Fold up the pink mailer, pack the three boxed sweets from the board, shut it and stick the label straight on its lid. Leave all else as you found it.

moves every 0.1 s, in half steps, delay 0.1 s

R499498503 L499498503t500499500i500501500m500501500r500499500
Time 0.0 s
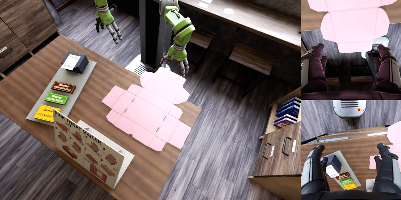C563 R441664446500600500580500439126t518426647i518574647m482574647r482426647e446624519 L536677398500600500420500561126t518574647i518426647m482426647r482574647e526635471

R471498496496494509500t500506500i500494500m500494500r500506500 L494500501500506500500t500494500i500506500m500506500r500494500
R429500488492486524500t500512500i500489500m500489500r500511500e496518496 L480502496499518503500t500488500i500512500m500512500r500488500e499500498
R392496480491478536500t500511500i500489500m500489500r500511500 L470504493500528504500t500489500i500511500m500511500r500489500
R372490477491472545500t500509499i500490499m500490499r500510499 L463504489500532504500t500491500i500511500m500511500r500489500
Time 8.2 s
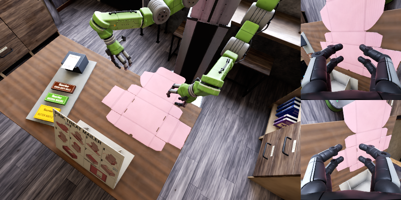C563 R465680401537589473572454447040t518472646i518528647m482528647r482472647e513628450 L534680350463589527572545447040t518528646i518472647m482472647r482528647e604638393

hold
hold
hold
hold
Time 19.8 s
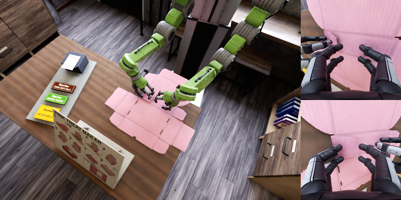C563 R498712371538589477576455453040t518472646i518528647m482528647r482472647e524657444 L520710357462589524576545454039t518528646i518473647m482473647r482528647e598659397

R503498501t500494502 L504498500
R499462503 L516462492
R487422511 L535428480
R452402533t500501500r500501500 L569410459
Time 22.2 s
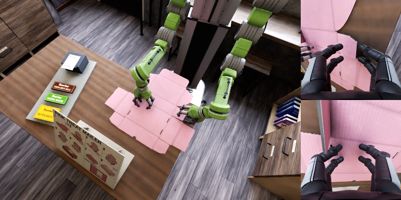C563 R494714355506598482594488468039t518472646i518528647m482528647r482472647e525658435 L553713337461589524576546454039t518528646i518473647m482473647r482528647e612661390

R504526503
Rt500498501
R505526502
Rt500497502
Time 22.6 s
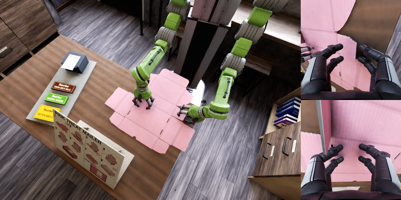C563 R493715355504598483594490468038t519474645i518528647m482528647r482472647e525658435 L553713337461589524576545454039t518528646i518473647m482473647r482528647e612661391

Rt500496503
hold
Rt500495504 L499498498
R506524504
Rt499495503 L496500497
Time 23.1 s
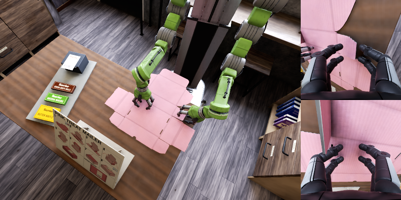C563 R493715355504599483594491468038t519474645i518528647m482528647r482472647e525658434 L553713337461589524576545454039t518528646i518473647m482473647r482528647e612661390

Rt499494503
hold
Rt499493503
L500502500
L501502497500502500500
Rt499493503 L496502500
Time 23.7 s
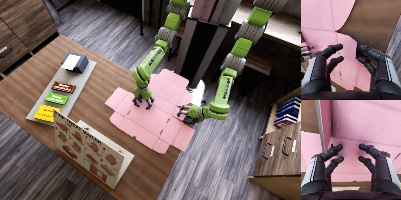C563 R494714355504599483594491468038t519474646i518528647m482528647r482472647e525658434 L553713337461589524576545454039t518528646i518473647m482473647r482528647e611661390

Rt499492503 L484502508
L476502514
L472498516
L472494516
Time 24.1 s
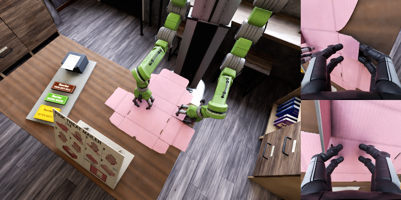C563 R494714355504599484594491468039t519473647i518528647m482528647r482472647e525658434 L551713338462589524576545453040t518529647i518473647m482473647r482529647e611661390

Rt499492502 L472492516
L477482512
L480472510
L479466513
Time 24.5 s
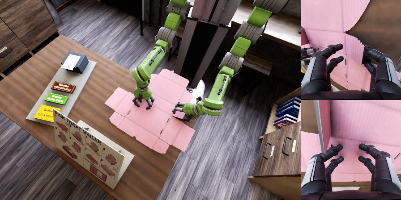C563 R494714355504599484594491468039t519473646i518528647m482528647r482472647e525658434 L546711341461589524576545453040t518529647i518473647m482473647r482528647e609661392

L474466515t501498500
L469470518
L462476521
Rt499491503 L457486526
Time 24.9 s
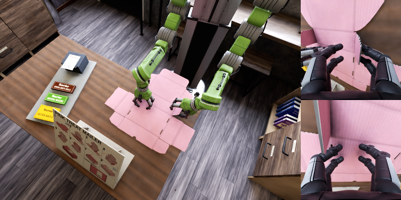C563 R494714355504599484594491468039t518473646i518528647m482528647r482472647e525658434 L541704344461589524576545453039t519528647i518473647m482473647r482528647e607659392

L454496528
L455506527t499499500
L457516526
L462526521r500499499
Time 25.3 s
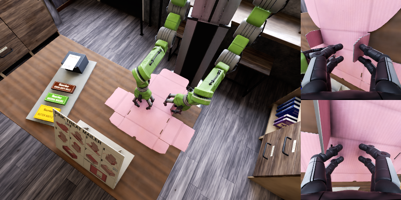C563 R494714355504599483594491468039t518473646i518528647m482528647r482472647e525658434 L533702349462589524576545453039t519528647i518473647m482473647r482528647e603658394

L467534519
L478536513t500501500
L487532506
Rt499491503 L494520501
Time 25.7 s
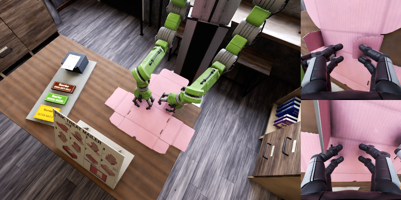C563 R494714355504599483594491468039t518473646i518528647m482528647r482472647e525658434 L525709354462589524576545453039t518527647i518473647m482473647r482528646e600659395

L499510498r500500501
L508484494
Rt499492503 L522448487
L546420468
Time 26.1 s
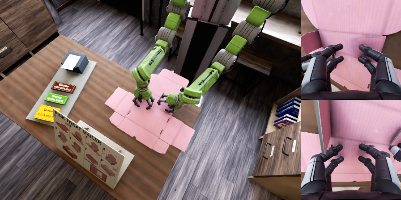C563 R494714355504599483594491468039t518473646i518528647m482528647r482472647e525658434 L525710354462589524576545453039t518527647i518473647m482473647r482528647e601660395

L579414447e526484476
L579432447
L545468469
L513492489
